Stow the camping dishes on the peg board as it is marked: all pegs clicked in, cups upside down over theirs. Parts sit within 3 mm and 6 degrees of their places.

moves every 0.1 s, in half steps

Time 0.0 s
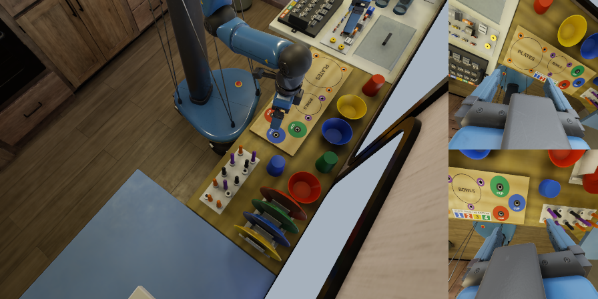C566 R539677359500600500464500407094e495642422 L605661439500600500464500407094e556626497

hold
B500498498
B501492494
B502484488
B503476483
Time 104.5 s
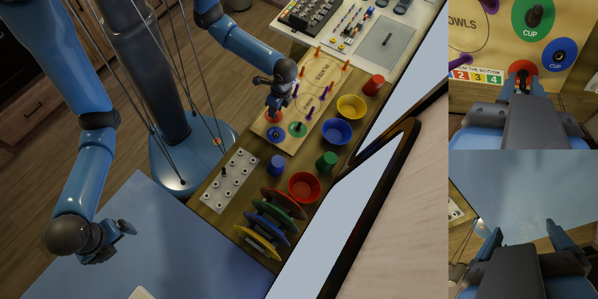C566 R422684266500600500424500435094e414648342 L543717385500600500436500423034e485649439

L501476502
L500454500
L497426495
L488410487
L467424463501504502500
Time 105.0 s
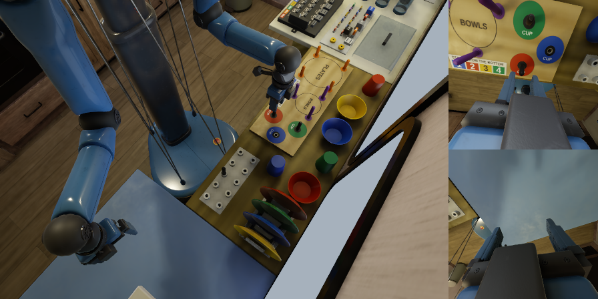C566 R422684266500600500424500435094e414648342 L543702384501600500437500423034e485649440

L449448439501508502500
L437480426500510500500
L431506419500510500500
L428516416501510502500
L428518416501510502500
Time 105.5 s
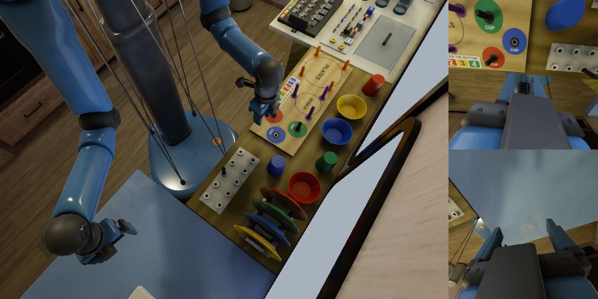C566 R422684266500600500424500435094e414648342 L526697364500600500430501428034e492650435

L428518416498510501500
L428518416498510501500
L428518416499510502500
L428518418499510502500
L430518417500510500500
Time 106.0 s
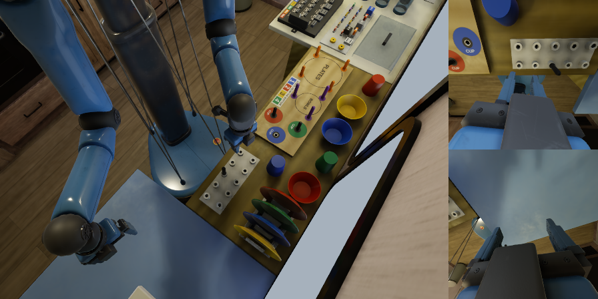C566 R422684266500600500424500435094e414648342 L506701341500600500424500435034e495649420

L434516422500510500500
L447512440499508502500
L464508458499506502500
L482504478
hold
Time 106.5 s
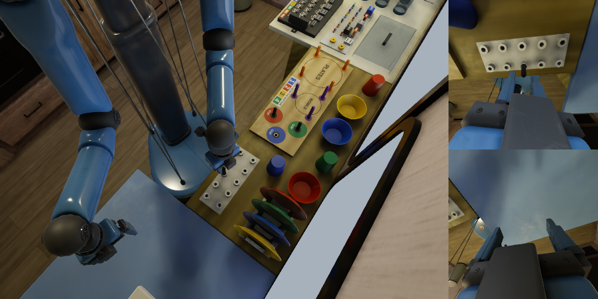C566 R422684265500600500424500435094e414648342 L494704326500600500420500440034e494647406

hold
L500500500
hold
hold
L498514501
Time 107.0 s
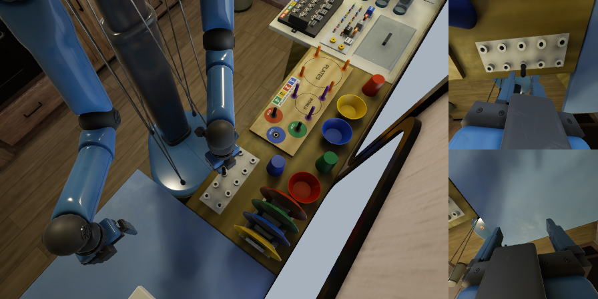C566 R422684266500600500424500435094e414648342 L494705326500600500420500440034e494647406

L498530501
L498538501
L500538500
L500534500
L500526500
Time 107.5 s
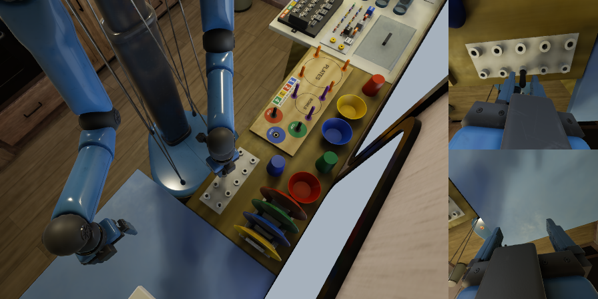C566 R422684266500600500424500435094e414648342 L494715326500600500420500440034e494646406

hold
L501502502
L501500502
hold
hold
L500500500500500500466
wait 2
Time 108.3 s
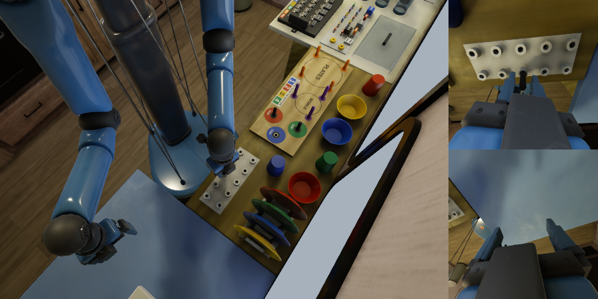C566 R422684266500600500424500435094e414648342 L494716326500600500420500440034e494646406

hold
hold
hold
hold
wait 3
L500482500
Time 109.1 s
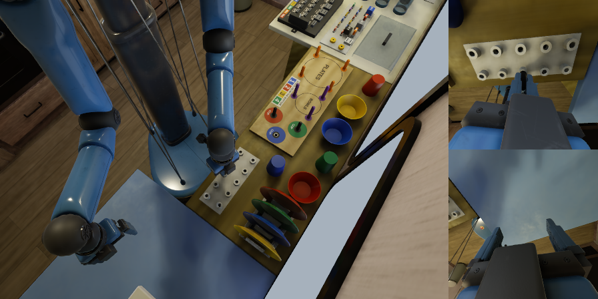C566 R422684266500600500424500435094e414648342 L494716326500600500420500440012e494646406

L503466503
L518464514500498500500
L539470529500496500500
L562480546500494500500
L577492556500492500500
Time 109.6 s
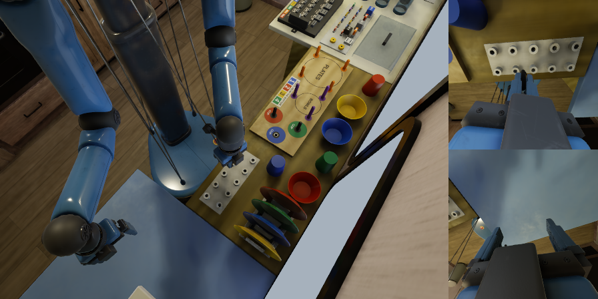C566 R422684265500600500424500435094e414648342 L502708332499600499421499438012e495648412

L582498561501490498500
L582498561501490498500
L582496561500492500500
L584496560500492500500
L584498560501490498500
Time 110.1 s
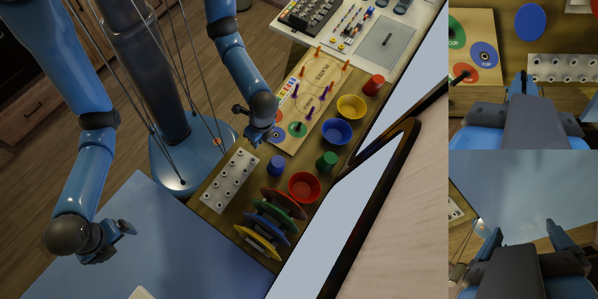C566 R422684266500600500424500435094e414648342 L523707348499600499426499432012e496650424

L582498561501490498500
L577498556501492498500
L566500547501494498500
L541512530500496500500
L516524512500498500500
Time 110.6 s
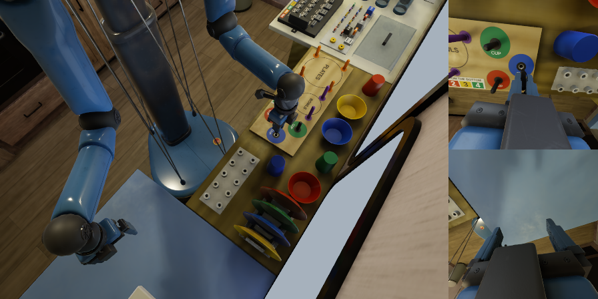C566 R422684266500600500424500435094e414648342 L543707362500600499432499427012e496650428

L505518503
hold
hold
hold
hold
L500508500
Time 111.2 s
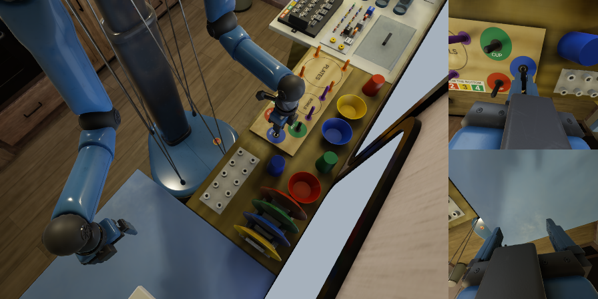C566 R422684266500600500424500435094e414648342 L544710363500600500432500427012e496650428

L498514501
L498516501
L498518501
L499518502
L497518505
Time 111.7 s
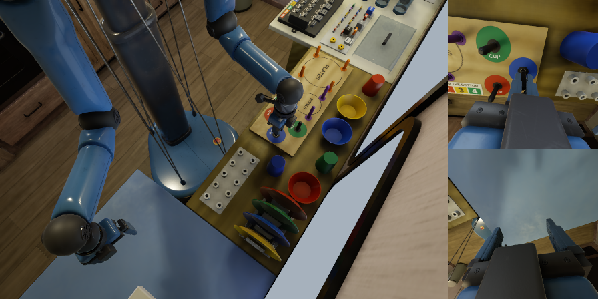C566 R422684266500600500424500435094e414648342 L544714363500600499432500426012e496650428

L498528507
L496534507
L494536510
L493540512
L493544514
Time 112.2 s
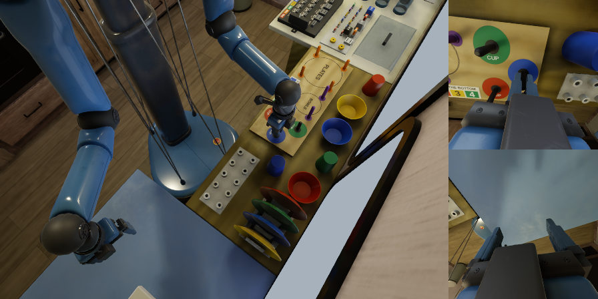C566 R421684266500600500424500435094e414648342 L544717364501600498432500427012e496650428

L493540512
L497524505
L500508500
L499504498
hold
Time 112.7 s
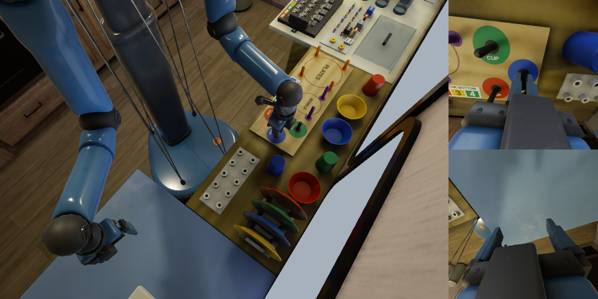C566 R422684266500600500424500435094e414648342 L544717363500600500432500426012e496650427

hold
hold
L500504500500500500518
hold
hold
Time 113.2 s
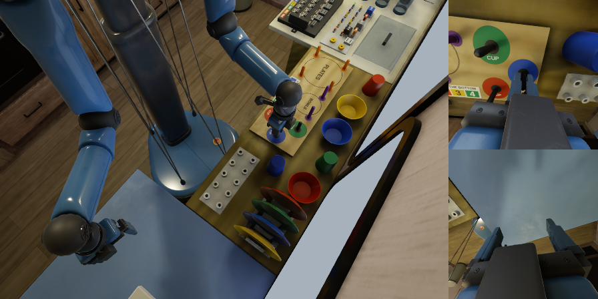C566 R422684266500600500424500435094e414648342 L544717363500600500432500426020e496650427

hold
hold
hold
L500496500
L500480500
L500460500
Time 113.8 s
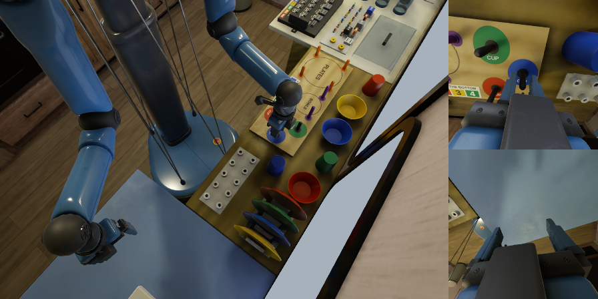C566 R422684266500600500424500435094e414648342 L544715363500600500432500426030e496650428

L504438499502500499500
L514426496503500497500
L540436487510504489500
L567460480518506483500
L581492477522508480500
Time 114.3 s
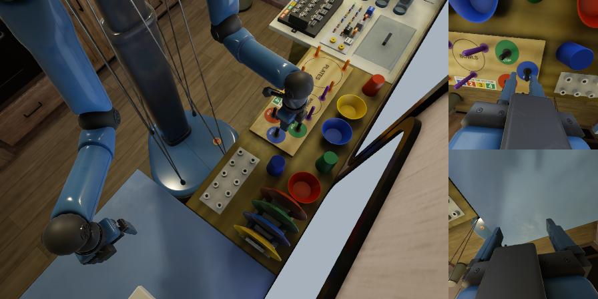C566 R422684266500600500424500435094e414648342 L552699361508599507431511429030e501649421

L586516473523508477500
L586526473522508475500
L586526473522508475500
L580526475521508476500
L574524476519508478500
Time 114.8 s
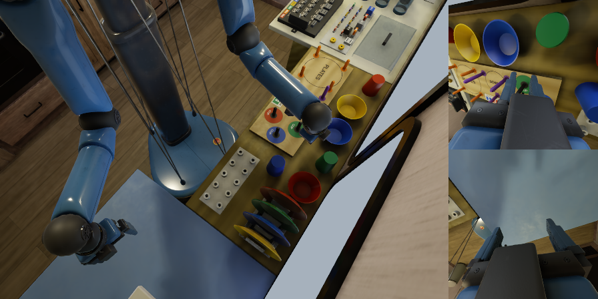C566 R422684266500600500424500435094e414648342 L576706354530592526432540439030e513644403

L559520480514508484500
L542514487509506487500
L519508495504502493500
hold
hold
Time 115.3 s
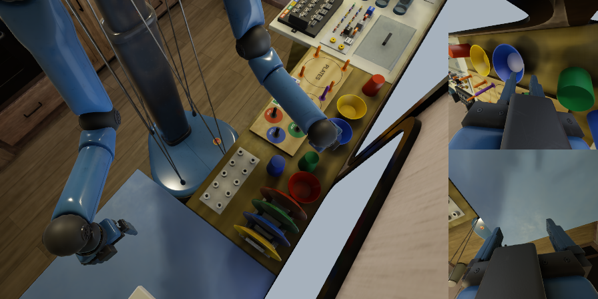C566 R422684265500600500424500435094e414648342 L585709351539586533434551445030e518639395

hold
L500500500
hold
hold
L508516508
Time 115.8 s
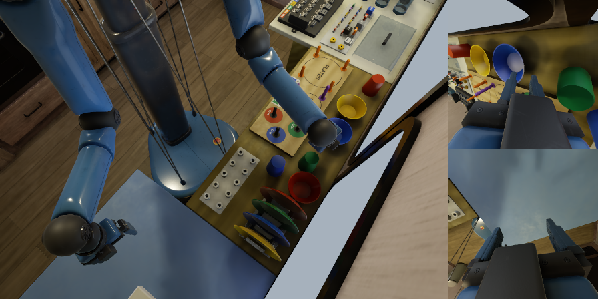C566 R422684265500600500424500435094e414648342 L586709351540586532434551445030e518639396

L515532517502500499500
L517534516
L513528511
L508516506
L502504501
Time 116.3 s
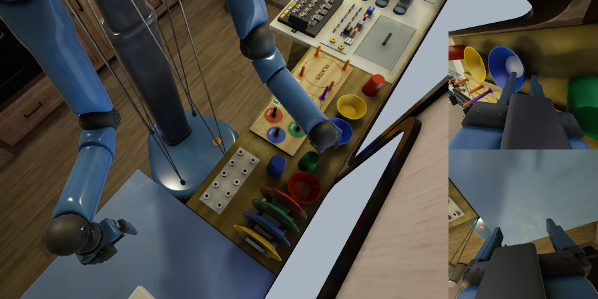C566 R422684266500600500424500435094e414648342 L589716354540586533434552446030e521638394

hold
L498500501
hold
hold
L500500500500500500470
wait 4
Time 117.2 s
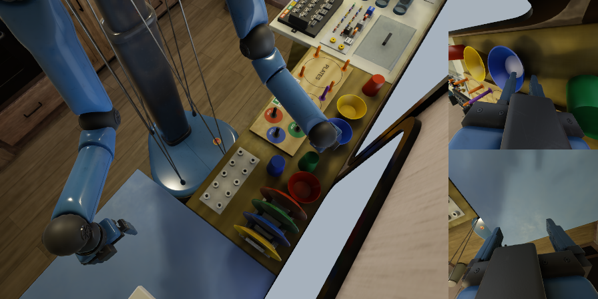C566 R422684266500600500424500435094e414648342 L589716354540586533434552446030e521638394

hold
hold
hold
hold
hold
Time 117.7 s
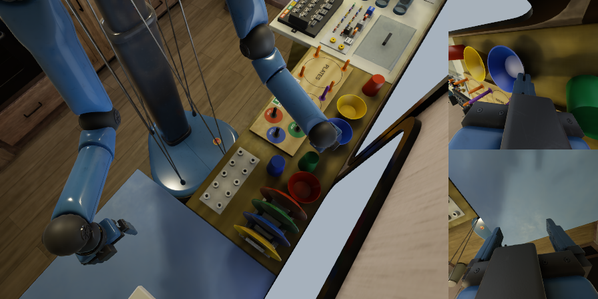C566 R422684266500600500424500435094e414648342 L589716354540586533434552446003e521638394

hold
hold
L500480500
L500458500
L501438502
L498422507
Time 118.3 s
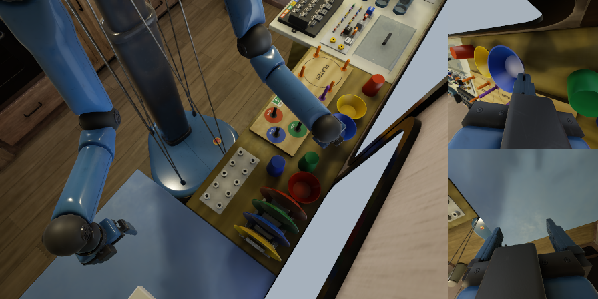C566 R422684265500600500424500435094e414648342 L589708354540586533434551446003e519639397

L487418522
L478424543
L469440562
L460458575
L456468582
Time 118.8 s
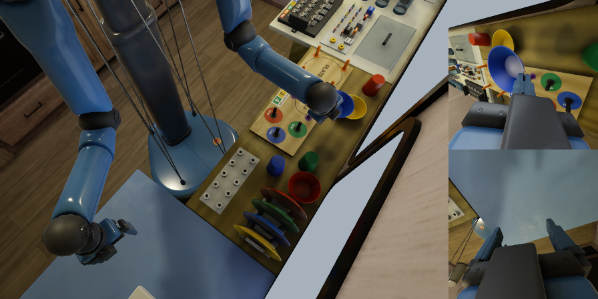C566 R422684266500600500424500435094e414648342 L581689369540586532434551446003e510646410

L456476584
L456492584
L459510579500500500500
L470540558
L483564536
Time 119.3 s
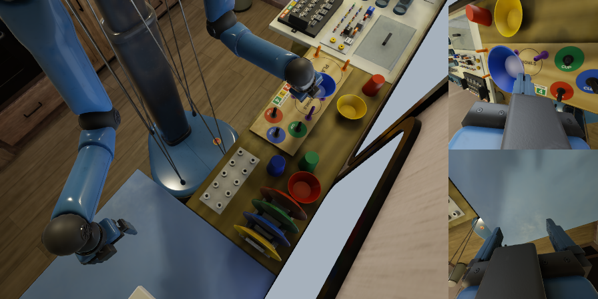C566 R422684266500600500424500435094e414648342 L571693388540586532434551446003e496650428

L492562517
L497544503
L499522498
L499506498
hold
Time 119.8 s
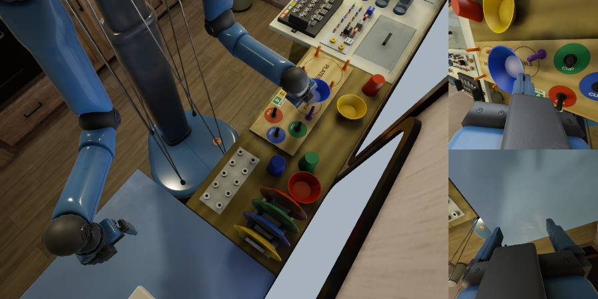C566 R422684265500600500424500435094e414648342 L570701389540586532434551446003e494650430

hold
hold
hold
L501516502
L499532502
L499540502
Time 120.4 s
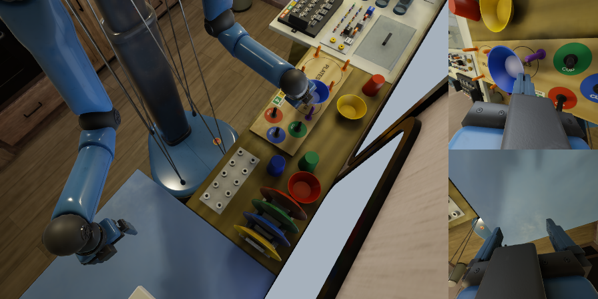C566 R422684266500600500424500435094e414648342 L570705389540586533434551446003e494650430

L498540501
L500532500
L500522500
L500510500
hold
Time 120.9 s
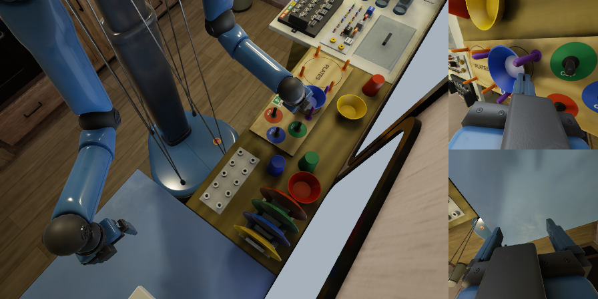C566 R422684266500600500424500435094e414648342 L570712389540586532434551446003e495650430

hold
L500500500500500500527
hold
hold
hold
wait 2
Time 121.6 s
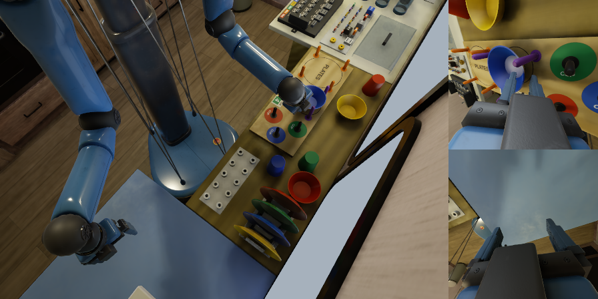C566 R422684266500600500424500435094e414648342 L570712389540586532434551446030e495650430

hold
hold
L498496499
L492478494
L486460487498498501500
L486454477492492502500
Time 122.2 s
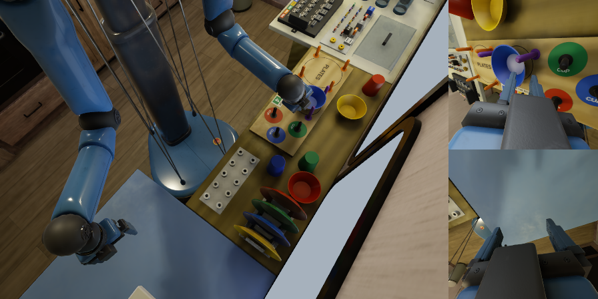C566 R422684266500600500424500435094e414648342 L568706387539586532434550444030e494650430

L487458466485486506500
L490474455480482510500
L491494449476478511500
L491506449474476511500
L492508446472476510500
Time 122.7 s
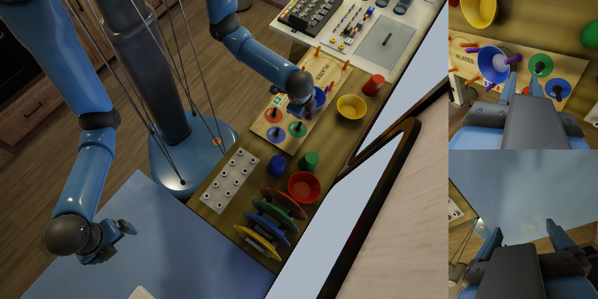C566 R422684266500600500424500435094e414648342 L565703375528594520442533425030e498650425

L490508447472476510500
L490506447472476512500
L492506446472476512500
L492506446473476509500
L492506446473476509500
